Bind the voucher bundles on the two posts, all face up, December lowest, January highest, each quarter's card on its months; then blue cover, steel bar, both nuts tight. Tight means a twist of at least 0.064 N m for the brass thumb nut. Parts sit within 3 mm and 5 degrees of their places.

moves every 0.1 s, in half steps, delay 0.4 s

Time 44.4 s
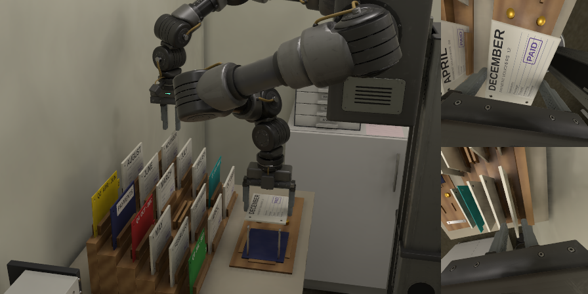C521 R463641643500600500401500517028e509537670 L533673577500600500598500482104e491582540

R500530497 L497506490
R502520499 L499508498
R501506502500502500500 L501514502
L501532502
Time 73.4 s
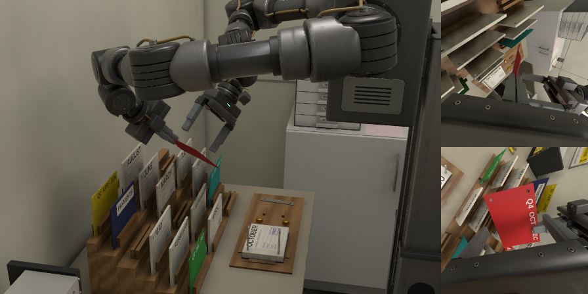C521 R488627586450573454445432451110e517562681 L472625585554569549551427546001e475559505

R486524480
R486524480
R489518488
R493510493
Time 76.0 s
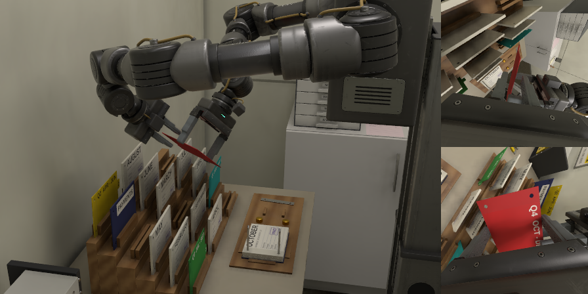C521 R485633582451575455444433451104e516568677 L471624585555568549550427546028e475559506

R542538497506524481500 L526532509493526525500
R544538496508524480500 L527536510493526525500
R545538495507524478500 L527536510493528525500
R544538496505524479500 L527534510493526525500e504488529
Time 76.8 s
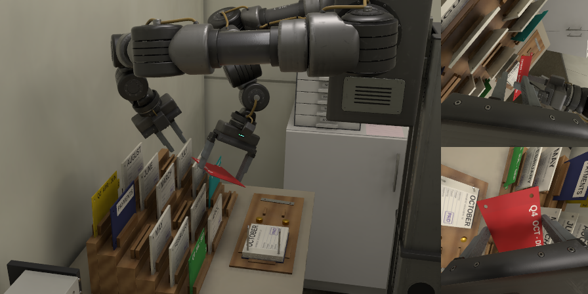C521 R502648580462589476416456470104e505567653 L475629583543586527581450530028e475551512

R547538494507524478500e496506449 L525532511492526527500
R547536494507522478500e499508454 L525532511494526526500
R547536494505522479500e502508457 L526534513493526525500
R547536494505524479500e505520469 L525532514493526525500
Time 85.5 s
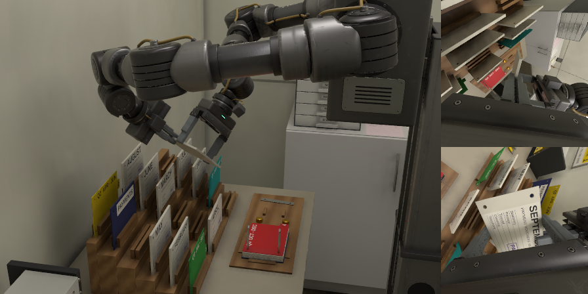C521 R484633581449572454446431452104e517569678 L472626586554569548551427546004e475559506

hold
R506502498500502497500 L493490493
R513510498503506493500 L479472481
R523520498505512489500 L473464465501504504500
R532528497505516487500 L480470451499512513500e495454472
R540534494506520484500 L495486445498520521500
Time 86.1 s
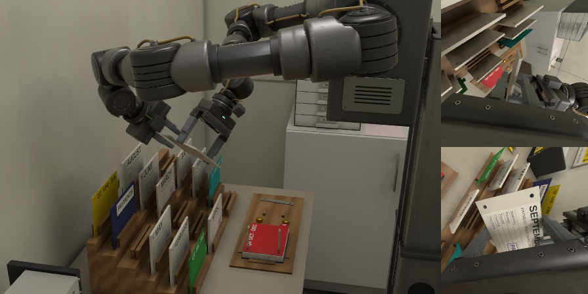C521 R484633581449573454446431452104e517569678 L472626586554569548551427546028e475559506

R540534494506522481500 L510504449497524524500
R541534495506522481500 L521516453496524525500
R542534497506520481500 L523518457496526525500
R542536497506520481500 L522518458497526527500
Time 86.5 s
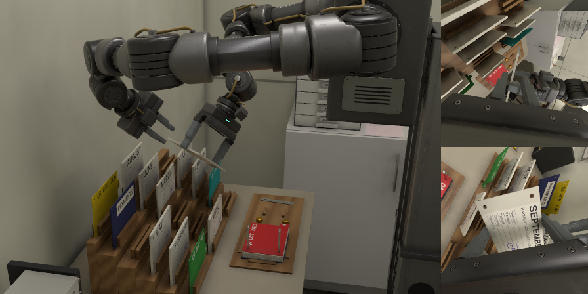C521 R489637581451577459437436455104e513569672 L468620579553571546556429544028e474553503

R540534498506522481500 L522518458497526527500
R542534497506522481500 L523520457496526525500
R543534494506522481500e484498436 L522518458496524525500
R543534494506522481500e484490433 L520518459496524525500
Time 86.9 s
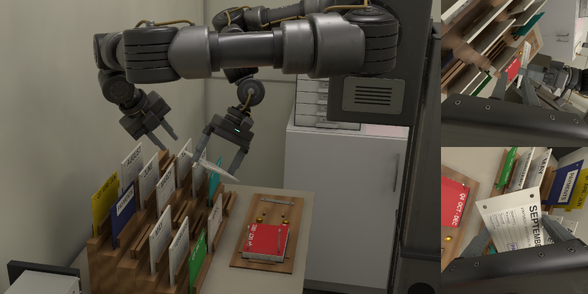C521 R498644580457585469423448464104e507569659 L471622569546581535575443534028e474549494

R541534495507522483500e486492439 L522518458497526527500
R544534496506522481500e493500446 L520518456497526527500
R544532496504520482500e495500452 L520516459496524525500
R544532496504520482500e496502456 L520518459496526525500
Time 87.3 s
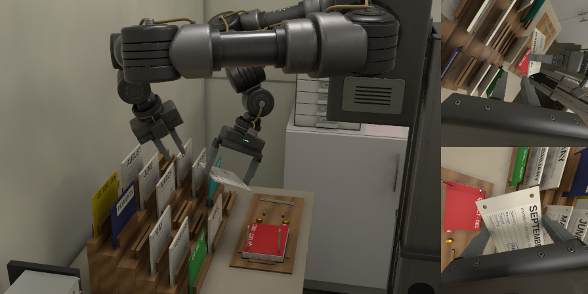C521 R506652579465591479411461475104e504569646 L476626560535590525589459520028e475546487

R544532496506520481500 L521516461496526525500
R544534496505522479500 L520516459496524525500e503492480
R543532494504522482500 L520516459496524525500e502494482
R543532494504520482500 L518516460497526527500e503502480
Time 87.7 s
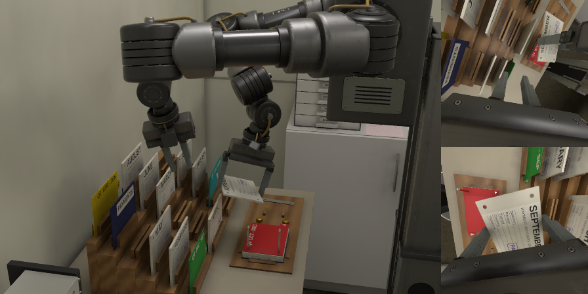C521 R515659578475596489404474489104e502569634 L480630550521596518598478503028e476545481

R543530494504520482500 L519516462496526525500e504506488
R537526496504518485500 L517514466496522522500e503508490
R528520498504514488500 L513510474498516518500e503508490
R516512498503508493500 L510508483498510511500e499506496
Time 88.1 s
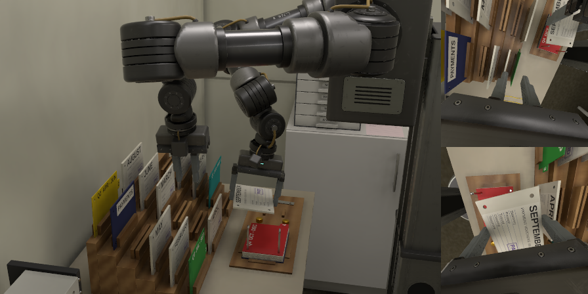C521 R525666578488599495401488504104e503573628 L485634542505599512599497485028e477544477

hold
R503500500
L500498500500500500500
hold
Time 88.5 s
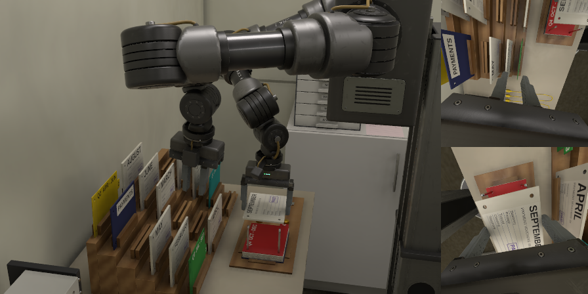C521 R532672577498600500401498516104e506579626 L488637534490599511594513469028e478545474

hold
R496500483 L500500500
R492502469
R494504475
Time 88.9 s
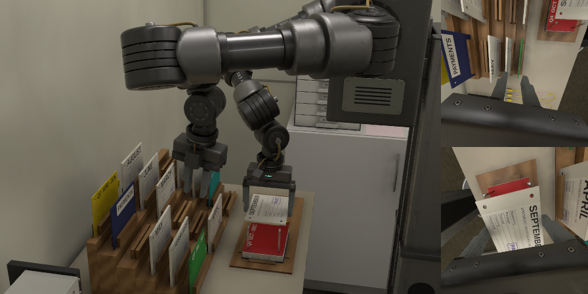C521 R533673577499600500402499517104e506580625 L489637534488599510593514467028e478546474

R499504491
R500508500
R501514502
R501528502
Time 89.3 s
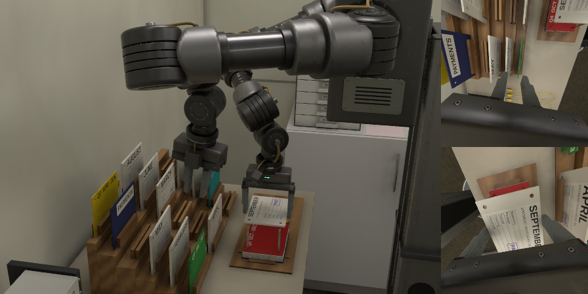C521 R532673573499600500402499517104e506580623 L489637534488599510593515467028e478546474

R500544500
R500558500
R500564500e526550509
R501554502e528550515
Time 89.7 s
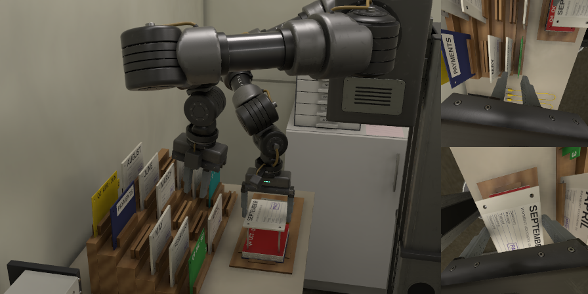C521 R532675572499600500402499517104e507582622 L489637534488599510593515467028e478546474

R501536502500500500510e521536512
R500516500
hold
R500500500
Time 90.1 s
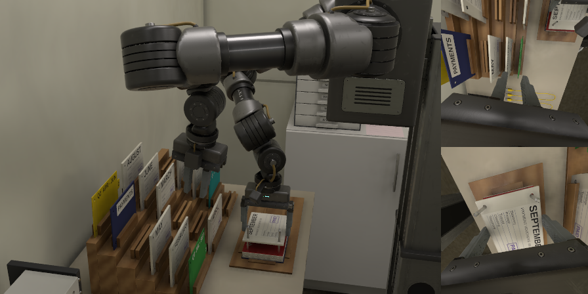C521 R532687572500600500402500517104e511590623 L489637533488599510593515467028e478546474

hold
hold
hold
R500472500
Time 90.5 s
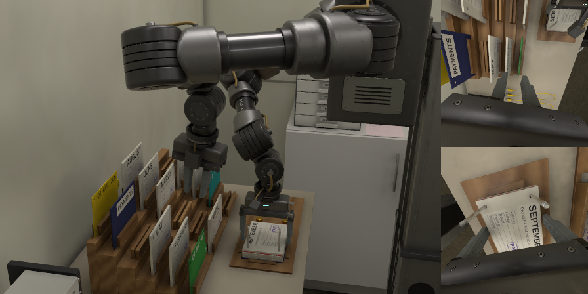C521 R532691572500600500402500517110e513595624 L489637534488599510593515467028e478546474

R502442499
R499416498
R496404501500500500460e459418487
R476402507500500500460e457402494
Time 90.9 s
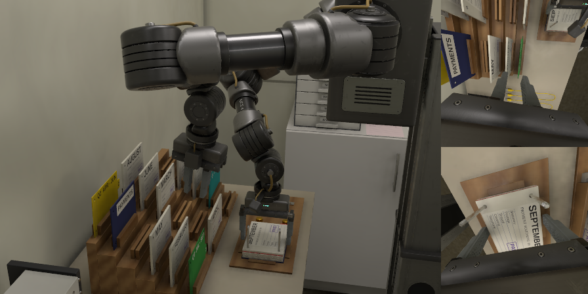C521 R532692572500600500402500517110e514595624 L489637534488599510593515467028e478546474

R454410515502500499460e461396508
R431426524502500499460e469398525
R415440529500500500460e478412538
R409448530500500500460
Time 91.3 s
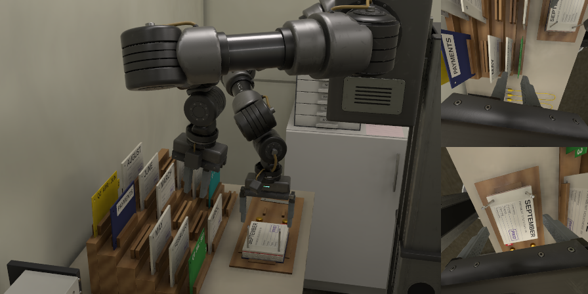C521 R532675572499600500402499518110e507584623 L489637534488599510593514467028e478546474

R409450530499500498468
R410450529
R409448530500500500500
R409448530
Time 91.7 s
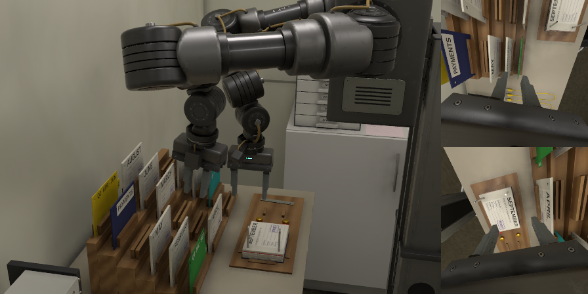C521 R521661576499600500402499517067e501563628 L489637533488599510593515467028e478546474

R410450529
R409450530
R409450530
R409450528
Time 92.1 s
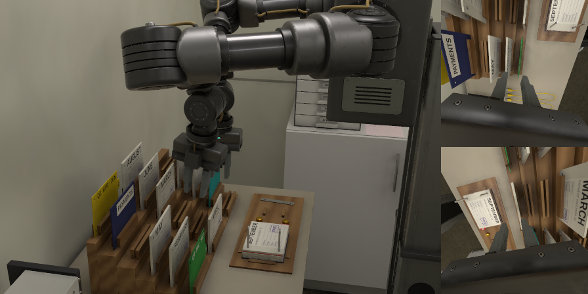C521 R499648583500600500402500517028e500552637 L489637534488599510593515467028e478546474

R409450528
R410452529
R409456530
R409484528
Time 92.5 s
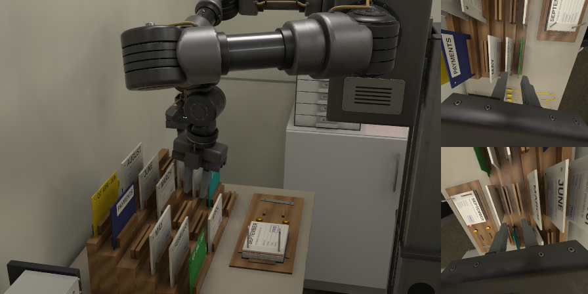C521 R479638589500600500402500517028e500542640 L489637534488599510593515467028e478546474

R413512525
R432534519
R457540508
R481528504
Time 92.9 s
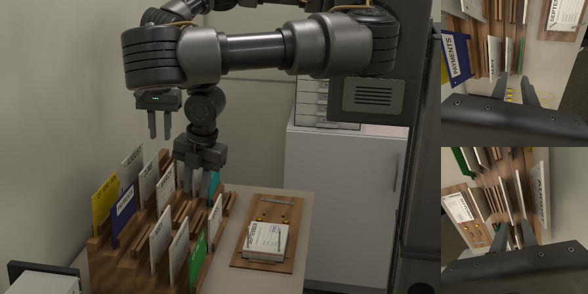C521 R459628595500600500402500517028e500536636 L489637533488599510593515467028e478546474

hold
hold
hold
R500516500
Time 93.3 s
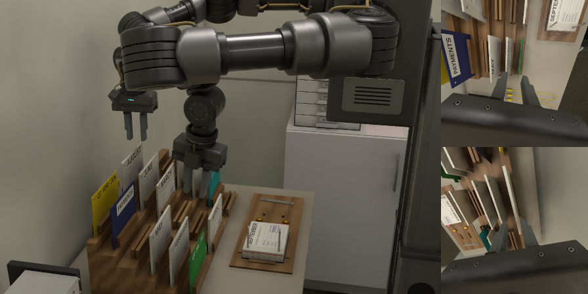C521 R445632599500600500402501517028e499543623 L489637533488599510593514467028e478546474

R500532497
R502538499
R503534500
R503520500
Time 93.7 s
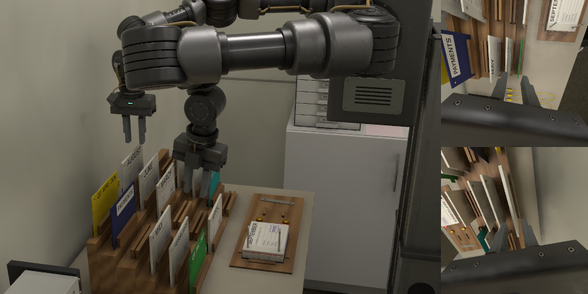C521 R444634599500600500402500517028e499544622 L489637534488599510593515467028e478546474

hold
hold
R500498500500500500472
hold
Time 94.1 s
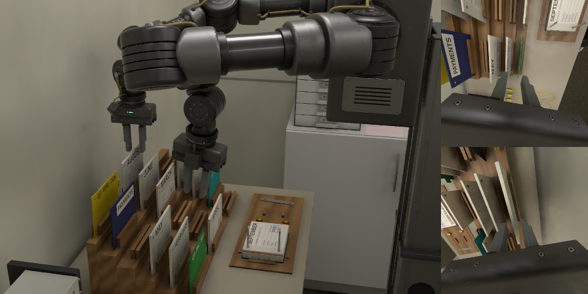C521 R444640599500600500402500517028e499549620 L489637533488599510593514467028e478546474

R500500500
hold
hold
R500500500
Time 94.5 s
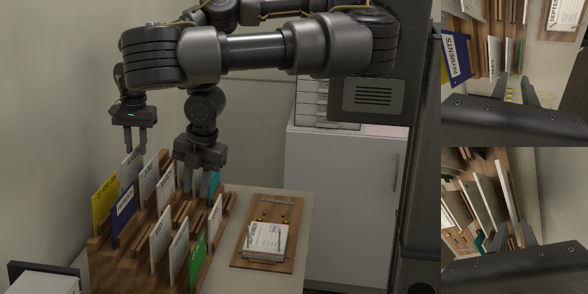C521 R444641599500600500402500517028e499550620 L489637533488599510593515467028e478546474

hold
hold
R500472500 L499496508502506503540
R500440500 L498492518505510507540
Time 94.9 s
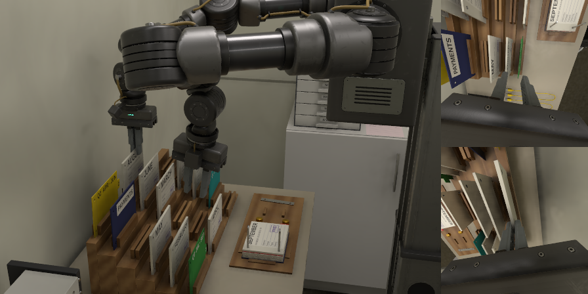C521 R444641599500600500402500517005e499550620 L489637534488599510593515467028e478546474

R500410500 L498486528507514510540
R506400501499502498500 L498484536509518513540
R520410498494510492500 L496482540510520515540
R535438497488518484500 L497482541510520515538
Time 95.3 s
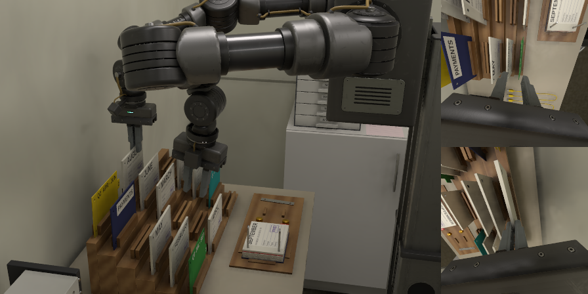C521 R444638599500600500402500517005e499548621 L488637535487598512592516465036e478546474

R541472495485524479500e502480533 L496482542512520516500
R545502495484526477500e501494539 L496482542513520515500
R548514495484528477500 L496482542512520514500
R548512495482528478500 L496480540510520515500
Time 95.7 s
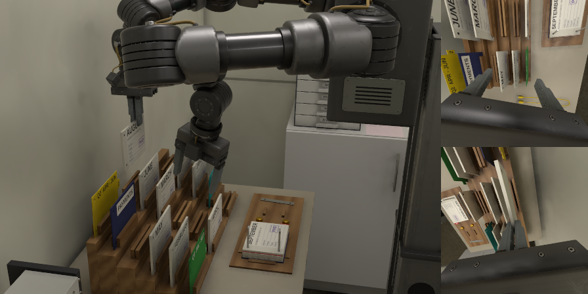C521 R447619598503600497403504522005e500535625 L488633542480596520585527454094e477546476

R548512495482526478500e503518559 L496480540510520515500
R548512495484526477500e503518559 L497480541510520515500
R548512495484528477500e507524561 L497482541512520516500
R547512494482528478500e510534566 L499482540513522515500
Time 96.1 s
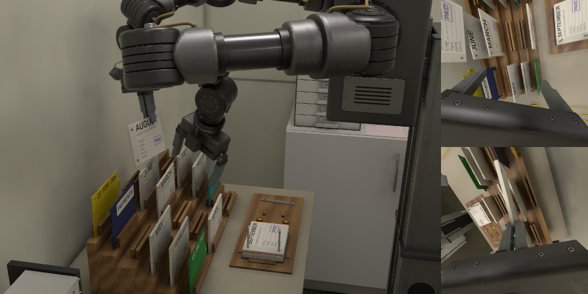C521 R457619597517597484411522539005e500533633 L487630551474591532574540445110e477547478

R545510495482528478500e513542567 L499480540512522514500e505516489
R545510495484526477500 L497480541510520515500
R545510495484526477500 L497484544510520515500
R543508494482528478500 L495490548512520514500
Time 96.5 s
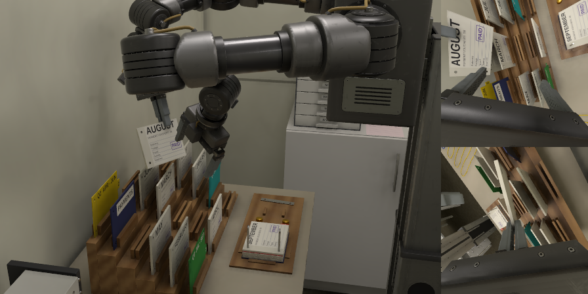C521 R467621596528591468425541552005e501537645 L486625560469585543559552439110e477549478

R544510493482528478500 L490508551511516512500
R543510494482526478500 L485522552507512510500
R534508496486522483500 L486528542505508507500
R526506499491516487500 L489524530
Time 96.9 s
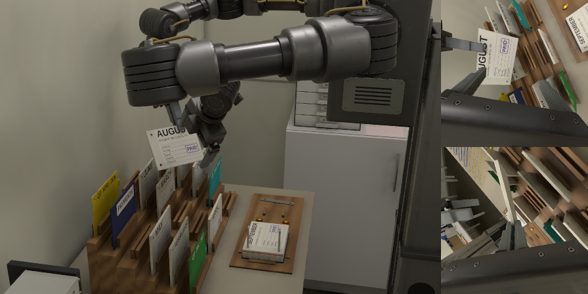C521 R476623595534581452445558559005e504547659 L485622569468578554543563435110e477553477

R514502500494508492500 L495514513
R505500497
L500500497
hold
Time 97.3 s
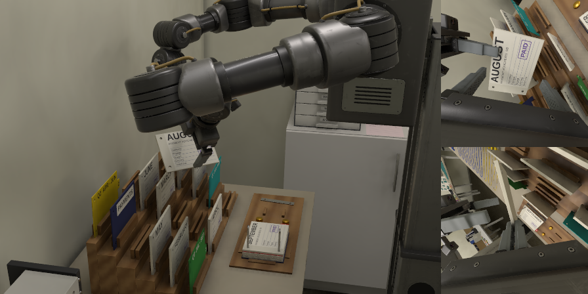C521 R484625594534570437465571561005e511558672 L482626579468573560534568435110e479564478

L500502503
L494512512
L489522520
L489524520502500499500
